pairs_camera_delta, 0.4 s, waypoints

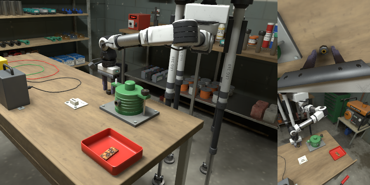R -143 -15 1097, -3 92 40, -73 -29 61, 49. Base. Camera 455, 5 -92 -40

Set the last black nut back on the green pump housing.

position x=-1 y=+8 z=+4 rotation rx=+0.2 ry=-0.4 rz=+0.0 | base forward=+0 left=+0 turn_left=+0.0
